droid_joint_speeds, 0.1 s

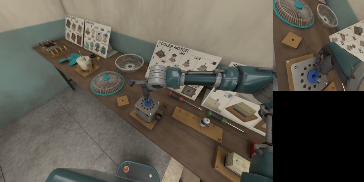R joints 100 30 -105 117 65 -66 75, 472 35 115, -14 -3 -99, 93 34 -14, 0, tips 20 41 105, 20 51 108, 7 45 63, -11 43 56, -22 41 51. Torso joints 642. Base. Camera 129 15 559, 63 13 -76, 20 -98 0

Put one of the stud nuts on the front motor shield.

[0.10, -0.70, -0.09, -0.32, 0.32, -1.21, 1.87, 1.00, 0.000, 0.000, 0.000, 0.000, 0.000, 0.000, 0.000, 0.000, 0.000, 0.000, 0.000, 0.000, 0.000, 0.000, 0.000, 0.005, 0.000, 0.000, 0.00]
